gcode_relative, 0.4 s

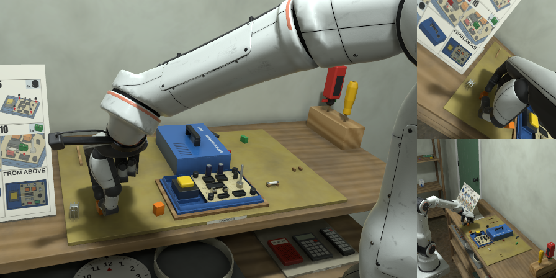R 548 171 851, 0 0 -100, 99 -11 0, 3, tips 24 49 154, 25 83 157, 9 62 95, -14 59 84, -31 58 76. Base. Camera -108 389 1310, 75 -52 -41, -53 -84 9

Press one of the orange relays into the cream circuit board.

G91 G1 X0.6 Y-24.9 Z44.5 A0.0 B0.0 C0.0 S0.0
M100 (thumb) 1.6 3.1 -0.8
M100 (index) 0.9 -2.1 0.0
M100 (middle) 0.0 0.3 -1.6
M100 (ring) -0.9 0.5 -1.4
M100 (little) 0.5 1.1 -2.3
